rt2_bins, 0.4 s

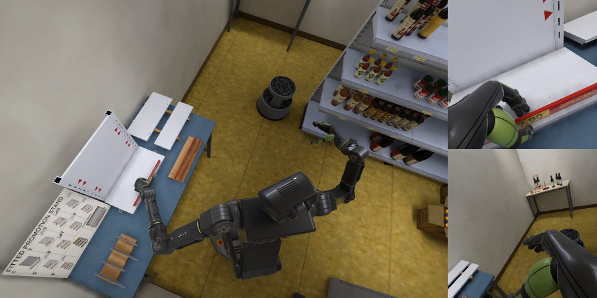R 390 -318 491, 36 79 -50, 92 -38 7, 96, tips 15 -12 123, 21 106 124, 4 106 125, -13 107 122, -28 104 102. L 362 636 59, 30 -15 -94, -50 -87 -2, 21, tips 15 -29 124, 24 -65 125, 6 -65 125, -10 -40 66, -21 -39 60. Base. Camera -26 292 1394, 38 -13 -91, -15 -99 8

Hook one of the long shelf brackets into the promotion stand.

0 128 128 128 128 128 128 0 128 128 128 128 128 128 128 128 128 128 128 128 128 128 128 117 132 163 129 126 140 217 128 123 127 128 131 127 128 130 128 128 128 127 128 128 127 128 128 128
